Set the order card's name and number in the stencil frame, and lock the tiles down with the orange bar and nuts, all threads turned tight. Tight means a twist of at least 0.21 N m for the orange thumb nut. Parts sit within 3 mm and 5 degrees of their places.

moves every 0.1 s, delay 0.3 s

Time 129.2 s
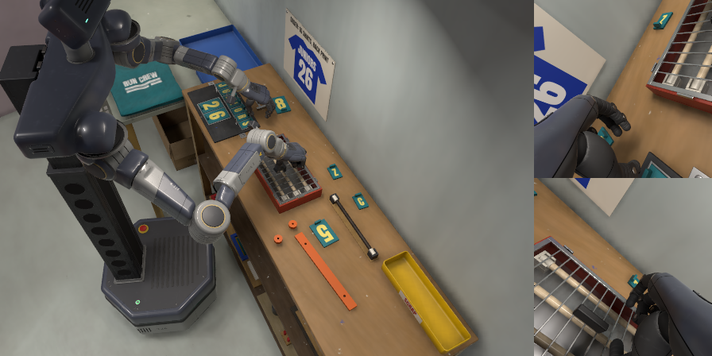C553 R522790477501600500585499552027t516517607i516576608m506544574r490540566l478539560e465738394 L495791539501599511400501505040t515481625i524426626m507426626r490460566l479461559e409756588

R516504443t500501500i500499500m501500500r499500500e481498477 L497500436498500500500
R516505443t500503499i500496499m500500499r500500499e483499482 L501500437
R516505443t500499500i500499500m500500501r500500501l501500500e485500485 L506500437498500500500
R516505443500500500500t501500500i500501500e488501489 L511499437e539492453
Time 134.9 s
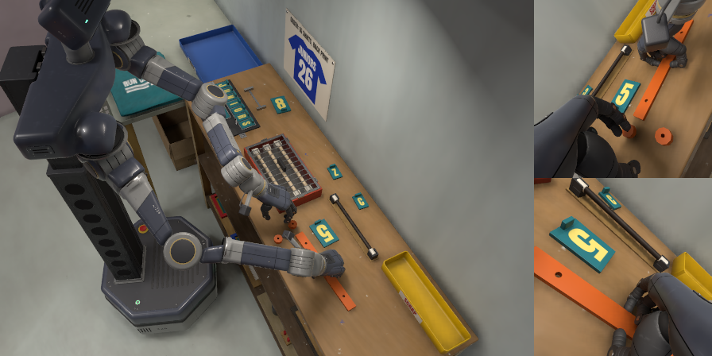C553 R545812396499600500585500552013t518527606i517566607m506544566r490541558l479541553e449745378 L510791430500600500400500505040t515481625i524426626m507426626r490460566l479461559e456742507

R498482501
R500468495
R500459486r500502499
R501461476 L499502495
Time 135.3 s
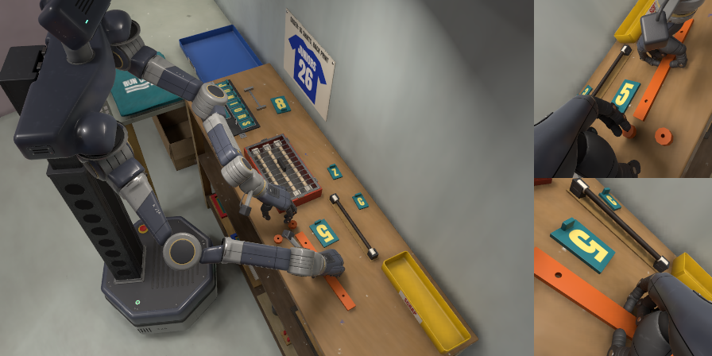C553 R545811396499600500585501552013t518527607i517566608m506544563r490541557l478542551e449744378 L510791430500600500400500505040t515481625i524426626m507426626r490460566l479461559e456742507

R502471465e506482496 L501509482
R503482463e509485501 L501515476499500501500
R502488469e509489503 L500520480
R501492482e508492504 L500517489
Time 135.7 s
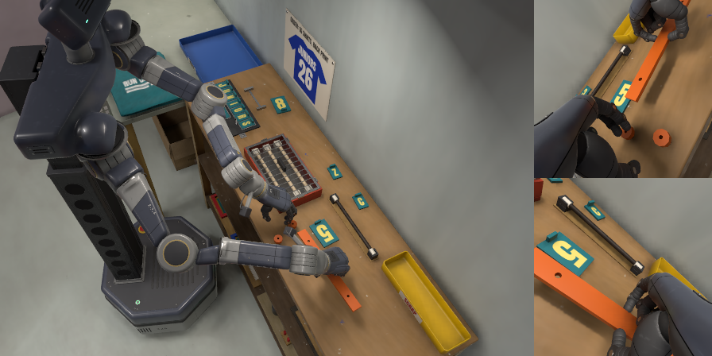C553 R546796388500600500585500552013t518527607i517566608m506545563r490543556l478542551e448738373 L510792428500600500400500505040t515481625i524426626m507426626r490460566l479461559e456742506

R500494494 L499507497
L499500501
hold
hold
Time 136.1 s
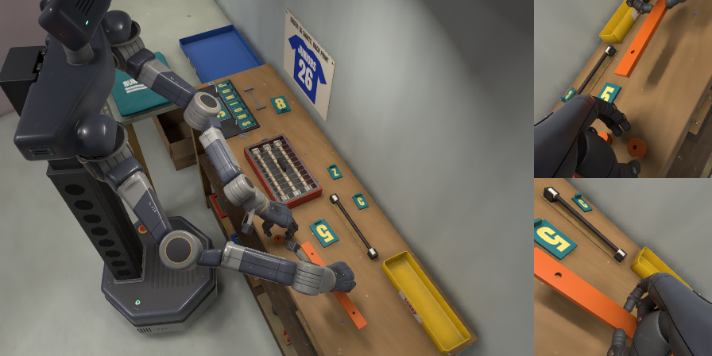C553 R547791375499600500586500552013t518527607i517566608m506545563r490543556l478542551e451733373 L511800420499600500400499505040t515481625i524426626m507426626r490460566l479461559e452741495

hold
hold
R497499502
hold
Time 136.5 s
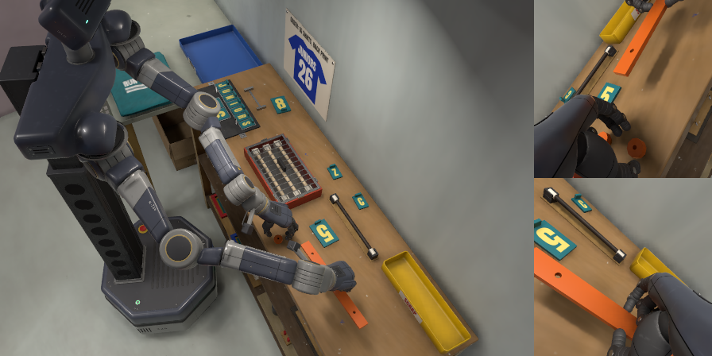C553 R547791376499600500585501552013t518527607i517566608m506545563r490543556l478542551e451733373 L511800420499600500400499505040t515481625i524426626m507426626r490460566l479461559e451740495

hold
Rt499507497
hold
L498500501
